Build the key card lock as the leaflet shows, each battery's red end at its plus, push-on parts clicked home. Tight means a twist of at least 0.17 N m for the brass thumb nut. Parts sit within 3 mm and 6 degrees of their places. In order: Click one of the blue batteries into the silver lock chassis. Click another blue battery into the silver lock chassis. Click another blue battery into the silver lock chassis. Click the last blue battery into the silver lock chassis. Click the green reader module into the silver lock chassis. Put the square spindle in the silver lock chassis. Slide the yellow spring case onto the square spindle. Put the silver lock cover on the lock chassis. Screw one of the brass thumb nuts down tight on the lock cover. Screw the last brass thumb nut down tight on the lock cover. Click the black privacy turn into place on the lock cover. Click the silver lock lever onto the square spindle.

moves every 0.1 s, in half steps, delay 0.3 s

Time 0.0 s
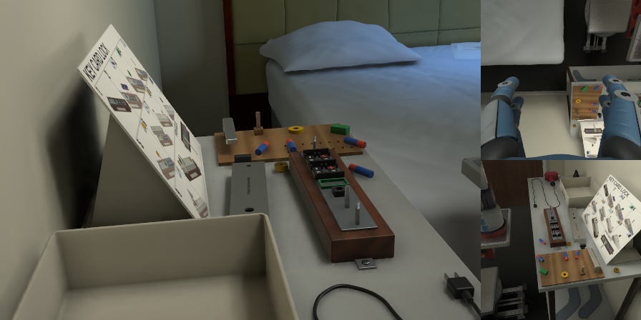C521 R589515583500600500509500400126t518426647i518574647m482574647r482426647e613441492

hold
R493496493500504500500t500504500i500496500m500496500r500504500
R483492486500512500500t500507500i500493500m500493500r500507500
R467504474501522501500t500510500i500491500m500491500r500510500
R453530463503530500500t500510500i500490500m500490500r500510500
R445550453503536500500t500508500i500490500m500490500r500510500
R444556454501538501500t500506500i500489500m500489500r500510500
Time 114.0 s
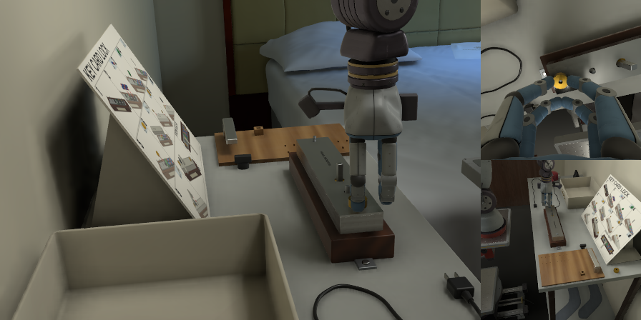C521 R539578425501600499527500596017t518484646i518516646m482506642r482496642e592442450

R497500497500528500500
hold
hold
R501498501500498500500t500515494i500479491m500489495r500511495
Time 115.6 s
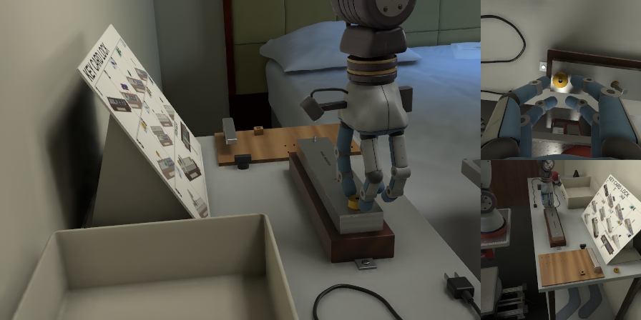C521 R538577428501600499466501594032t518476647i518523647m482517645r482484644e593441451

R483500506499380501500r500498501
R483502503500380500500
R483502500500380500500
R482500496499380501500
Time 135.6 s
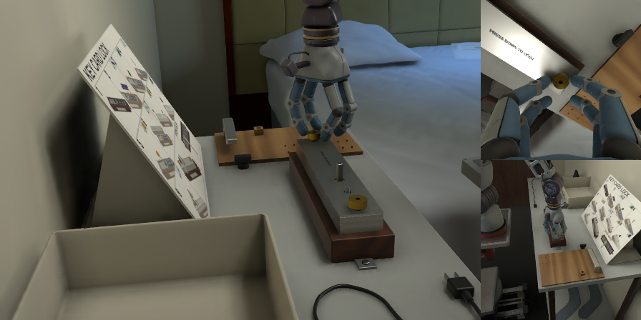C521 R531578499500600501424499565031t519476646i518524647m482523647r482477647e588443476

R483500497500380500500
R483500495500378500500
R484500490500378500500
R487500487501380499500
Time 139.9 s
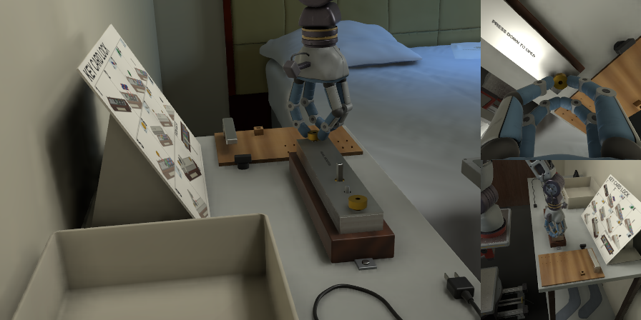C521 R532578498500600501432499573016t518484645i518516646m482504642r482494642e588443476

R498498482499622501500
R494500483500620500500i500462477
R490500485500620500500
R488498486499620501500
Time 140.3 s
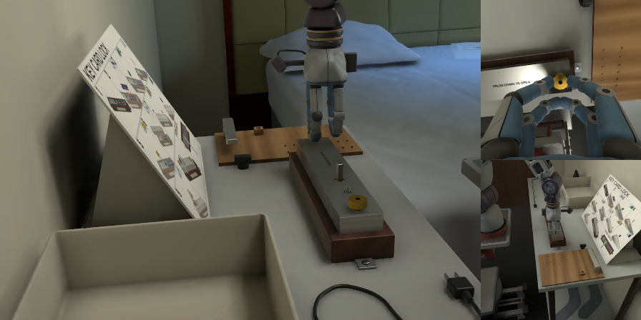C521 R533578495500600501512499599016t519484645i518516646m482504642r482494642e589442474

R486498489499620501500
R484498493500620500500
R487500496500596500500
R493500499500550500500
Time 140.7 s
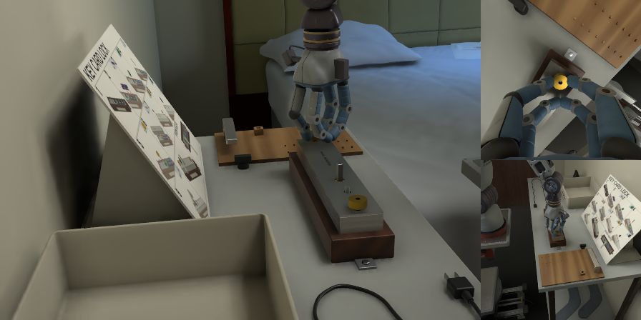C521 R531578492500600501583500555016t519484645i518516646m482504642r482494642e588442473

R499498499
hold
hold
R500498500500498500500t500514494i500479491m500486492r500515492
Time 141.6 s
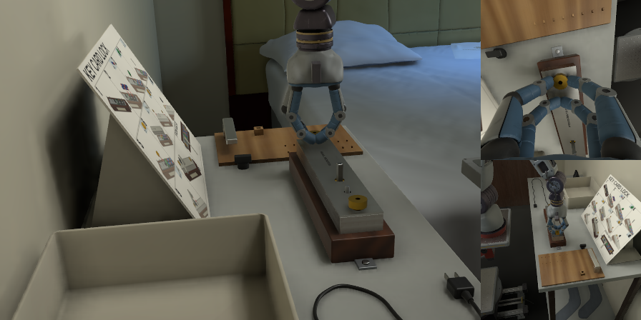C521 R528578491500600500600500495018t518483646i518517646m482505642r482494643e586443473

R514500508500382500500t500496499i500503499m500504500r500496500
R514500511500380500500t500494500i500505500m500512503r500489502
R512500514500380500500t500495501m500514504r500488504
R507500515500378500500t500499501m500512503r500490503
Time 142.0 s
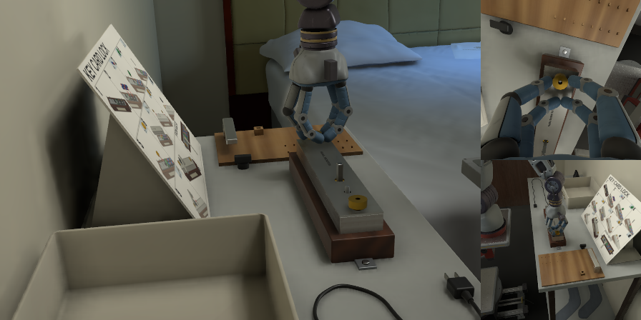C521 R530578492500600500591500542023t518480646i518519646m482506642r482492643e588443473

R503500517500378500500m500507502r500494502
R500500520501378501500m500504501
R496500518501380501500r500498501
R492500517501380499500
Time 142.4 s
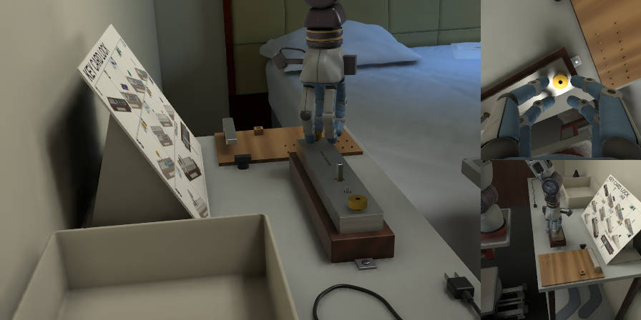C521 R533578494500600500526500597032t518475646i518523646m482519645r482480646e589442474

R487500513501378499500m500501500r500499500
R486500512500378500500
R485498507500378500500
R482500505501380499500
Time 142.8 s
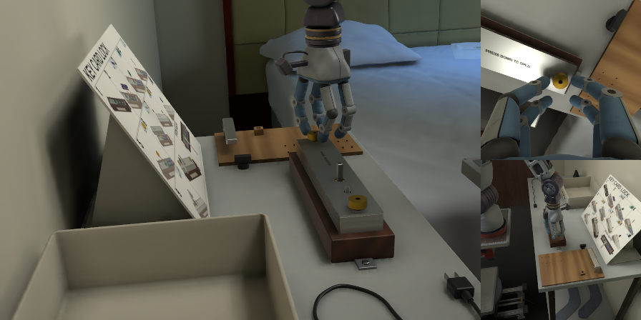C521 R532578498500600501443499582031t518476646i518523646m482523646r482477647e589443476

R483500500501380499500
R483500497500380500500
R484500493500378500500
R486500489500378500500
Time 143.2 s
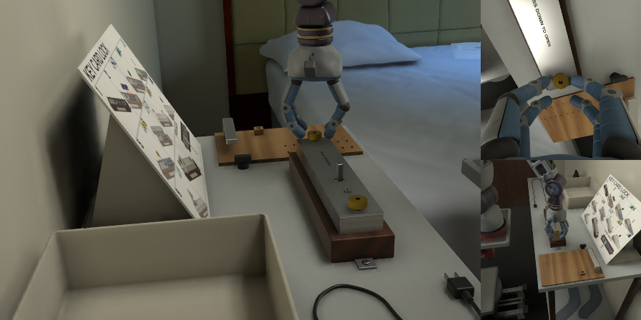C521 R529578500500600501400500508031t518476646i518523646m482523646r482477647e586444477

R487500485500380500500
R491500483500380500500
R494500483500380500500
R498500482500378500500
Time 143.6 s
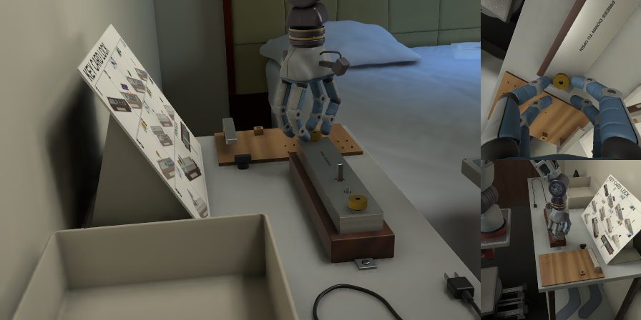C521 R526578499500600501430500429031t518476646i518523646m482523646r482477647e584444477

R503500483500378500500
R507500484500380500500
R511500486500380500500
R513500487500388500500
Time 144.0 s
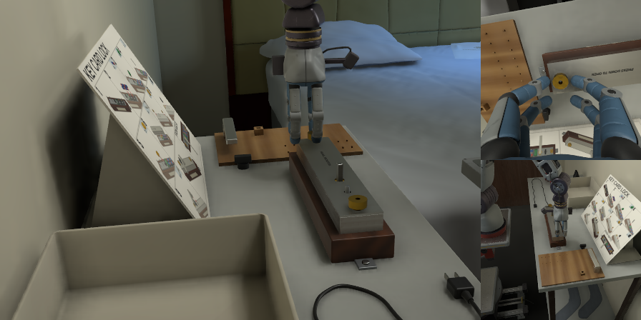C521 R524578495500600500509500400031t518476646i518523646m482523646r482477647e584444475

R508500491500428500500
R503500497500472500500
hold
hold
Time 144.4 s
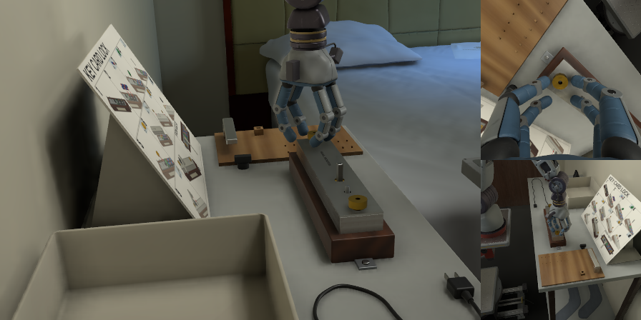C521 R526578492500600500581500441031t518476646i518523646m482523646r482477647e585444474

R500500500500500500500
hold
Rt500503500i500498500m500497500r500503500
R500500500500502500500t500506500i500494500m500496500r500505500
R500500500500504500500t500504500i500496500m500496500
R500500500500506500500t500504500i500496500m500496500r500505500
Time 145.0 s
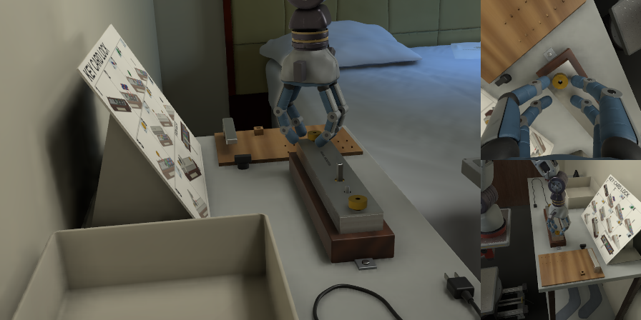C521 R526578491500600500588500452031t518476646i518523646m482523646r482477647e585443474

R499500501500516500500t500499500i500496500m500496500r500505500
R496500504500534500500m500496500
R493500507500562500500t500509497i500490496m500489496r500511496
R490500510500592500500t500526488i500467482m500468482r500532481
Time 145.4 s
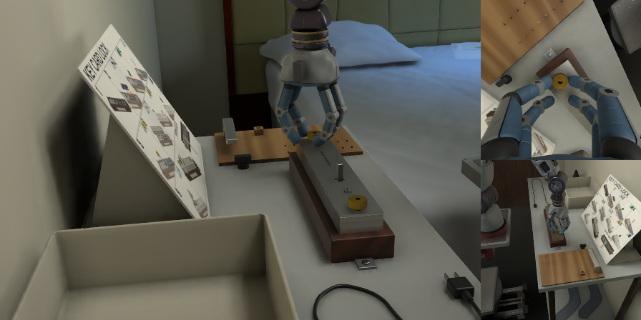C521 R526578491500600500586500450023t518480647i518519646m482519646r482482647e585443474

R489500514500612500500t500538476i500451462m500454463r500546462
R493500516500620500500t500538475i500450460m500461467r500539466
R497500517500620500500t500537477i500451463m500463471r500537471
R500498517500620500500t500535478i500452464m500464473r500535472
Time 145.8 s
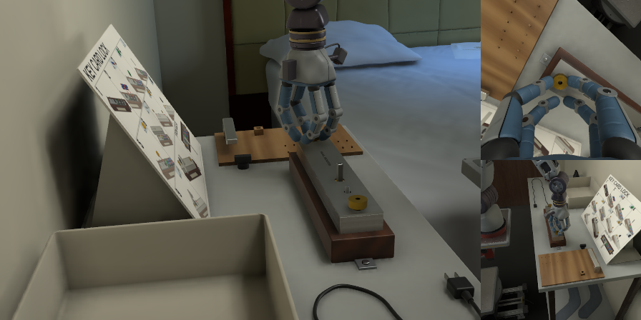C521 R525578493500600500558500418018t518483646i518516646m482506642r482495642e584444474

R503498517500620500500t500535479i500453466m500465474r500535474
R507498515500620500500t500534480i500454467m500466475r500534474
R512498514500620500500t500533480i500455468r500533475
R514498511500620500500t500533481i500455469m500467476r500533475
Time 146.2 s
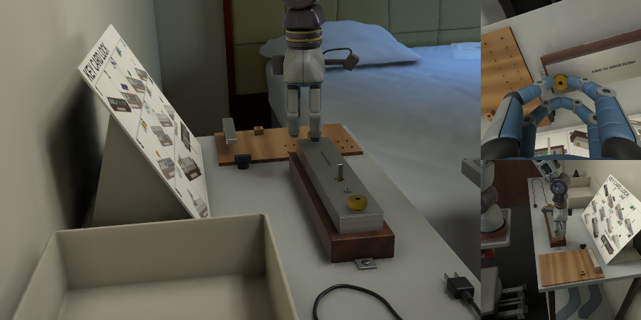C521 R524578496500600500476500403016t518484645i518516645m482505641r482496641e583444476

R516498507500620500500t500532482i500456470m500468477r500532477
R517500505500620500500
R518500501500620500500i500456471m500468478
R517498497500618500500
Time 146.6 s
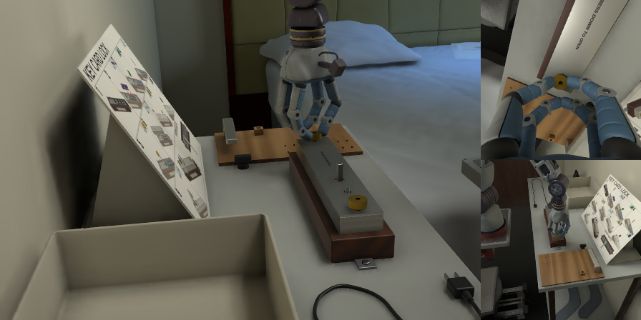C521 R527578499500600500410500455016t518484645i518516645m482505641r482496641e585444477

R517498494500618500500t501531483i500457472m500469479r500531478
R515500490500620500500
R513500487500620500500t500530484i500458473m500470479r500530479
R510500484499620501500
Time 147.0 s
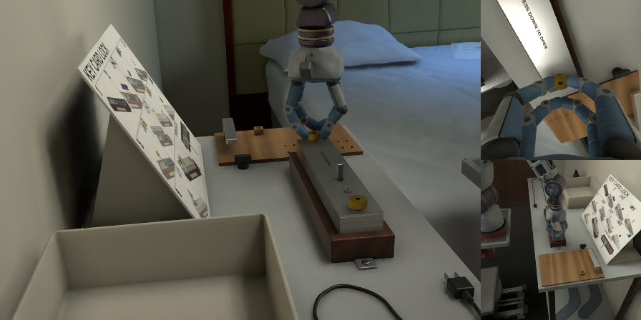C521 R530578499500600501408499539016t518484645i518516645m482505642r482496641e587443476

R505500483499620501500m500470480r500529480
R503500483500620500500
R498500482499620499500t500529484i500459474m500471480
R494500483499620501500
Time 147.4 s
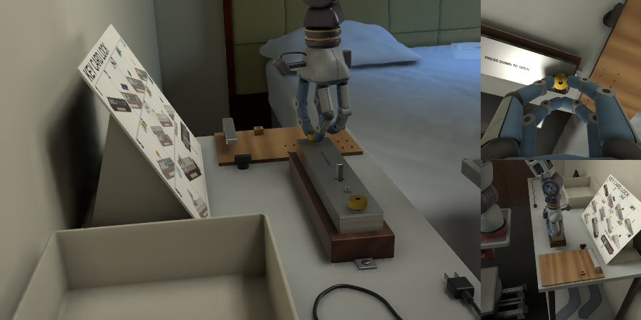C521 R533578497500600501469499595016t518484645i518516645m482505642r482496641e589442475

R493500485499620501500
R490498487500620500500
R487500490499620499500
R484500493500620500500
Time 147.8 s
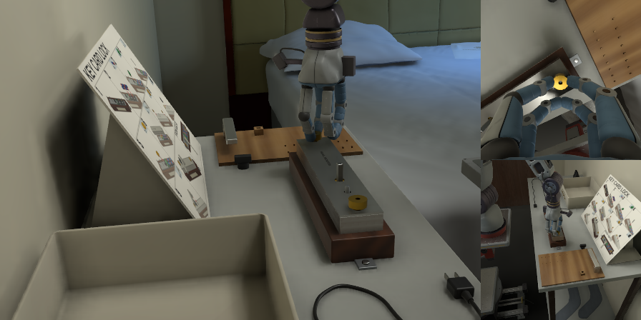C521 R532579493500600500553500585016t518484645i518516645m482505642r482496641e589442474

R487500496500594500500
R494500497500550500500
R499498499
hold
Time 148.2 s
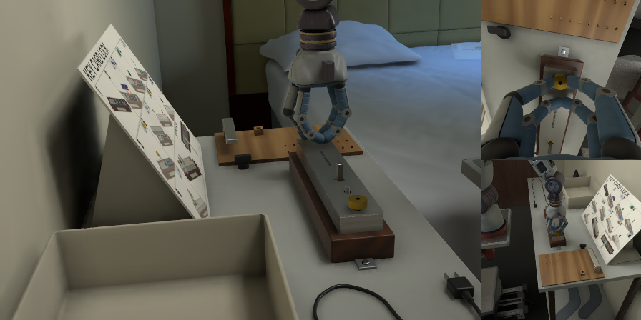C521 R529578491500600500599500515016t518484645i518516645m482505642r482496641e587443473

hold
R501498499500498500500t500516494i500477490m500484492r500516492
R501498501500494500500t500499500i500499500m500499500r500501500
R503498500500480500500i500501500m500501500r500500499
R506500500500460500500r500500499
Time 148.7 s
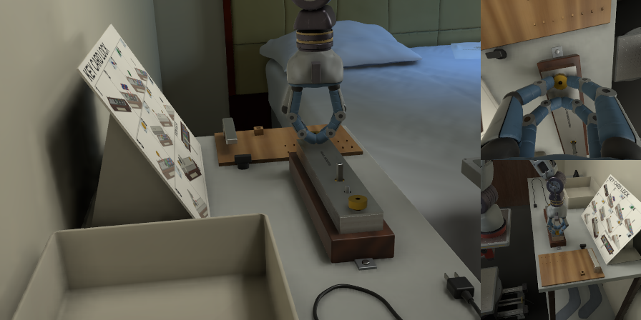C521 R528578491500600500600500493016t518484645i518516645m482505642r482496641e586443473

R510500501500426500500t500500499m500500499r500500499
R514500505500396500500i500500499
R514500508500382500500t500496499i500503499m500504500r500496500
R514500511500380500500t500494501i500505500m500511503r500488503
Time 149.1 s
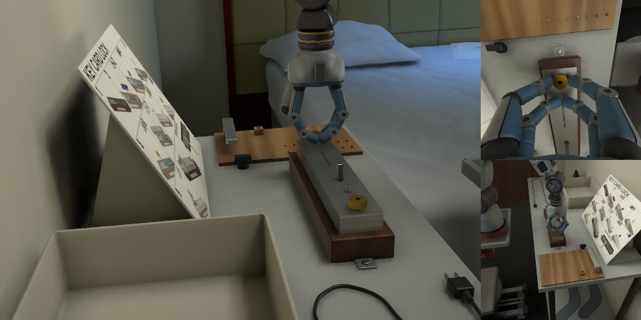C521 R529578491500600500600500508021t518481646i518518646m482508643r482494642e587443473

R512500514500380500500m500512504r500486504
R507500515500378500500t500498501i500502501m500510503r500488503
R503500517501378499500t500501501i500501501m500506502r500493502
R499500518503380500500t500502500m500504501r500496501
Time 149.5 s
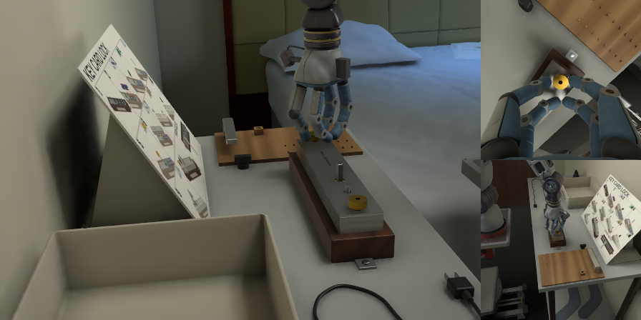C521 R532578493500600500564500577028t518477645i518521645m482512643r482490643e589442474

R496500518500380500500
R492500517500378500500
R489500514500378500500
R486500512500378500500
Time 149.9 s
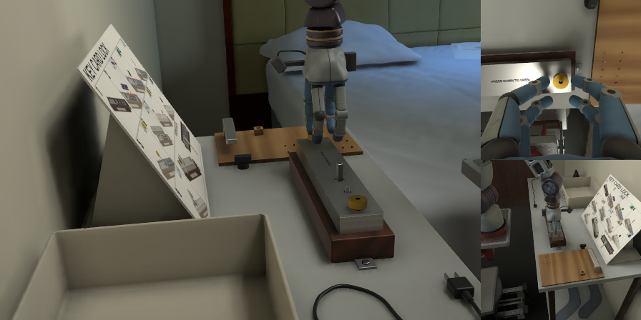C521 R533578496500600501483499598032t518476647i518524647m482522646r482478646e589442475

R485500507500380500500
R483500503501380499500
R483500500501380499500
R482500496500378500500
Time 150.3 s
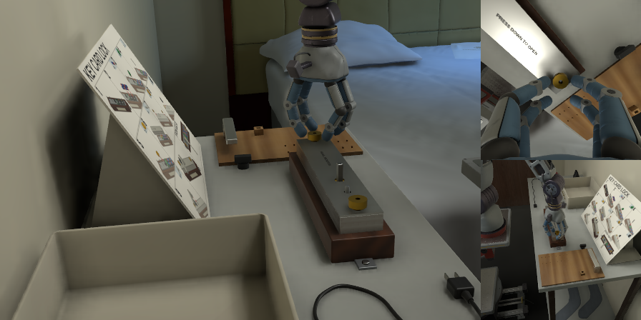C521 R531578499500600500413499550031t518477646i518524647m482523647r482477646e587443476

R484500493500378500500
R486500489500380500500
R487500487500380500500
R490500485500378500500
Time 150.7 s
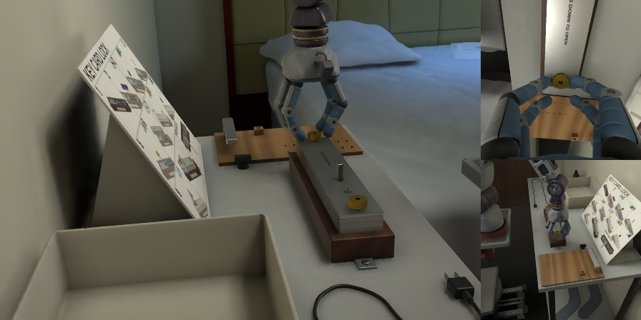C521 R527578499500600501406500466031t518477646i518524647m482523647r482477646e585444477

R494500483500378500500
R498500482500380500500
R504500482500380500500
R508500483501380501500
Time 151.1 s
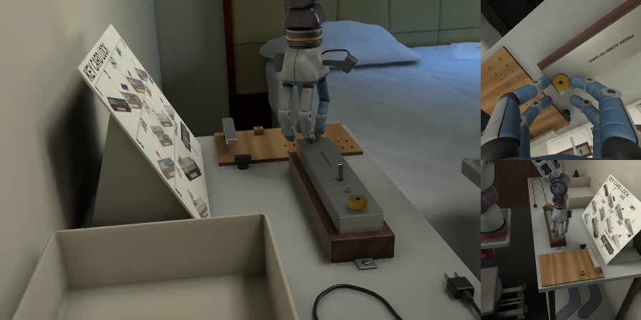C521 R524578497500600500466500406031t518477646i518524647m482523647r482477646e583444476

R511500486500380500500
R513500487500388500500
R507500493500428500500
R503500497500470500500
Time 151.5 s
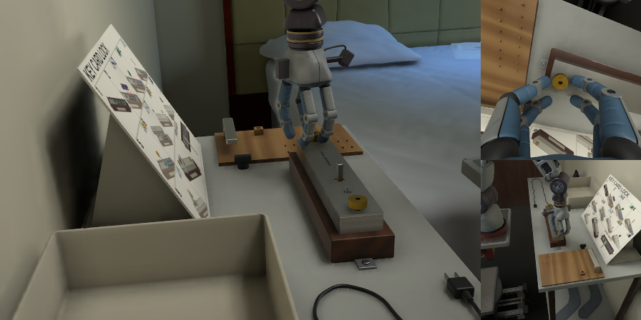C521 R525578493499600500550501413031t518477646i518524647m482523647r482477646e584444475

hold
hold
hold
hold
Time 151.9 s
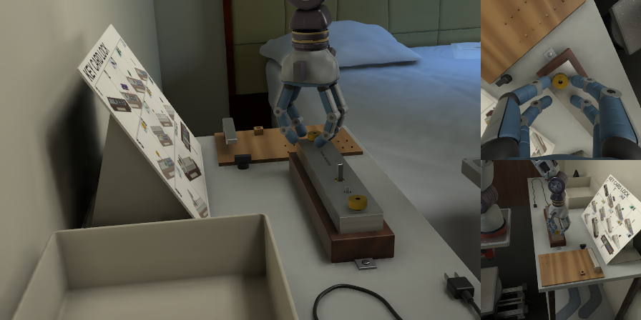C521 R526578491499600500588501452031t518477646i518524647m482523647r482477646e585443474

hold
R500502500
hold
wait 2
R500500500500502500500t500503500i500496500m500497500r500503500
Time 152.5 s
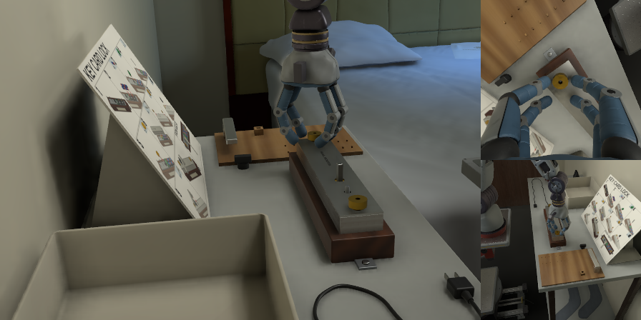C521 R526579491499600500588501452031t518477646i518524647m482523647r482477646e585444474

Rt500504500i500495500m500495500r500504500
R499500501500504500500t500504500i500495500m500495500r500505500
R499500501500510500500t500504500i500495500m500495500r500505500
R497500503500526500500t500505500i500498500m500495500r500505500
R494500503500546500500t500507497i500488496m500489496r500510496
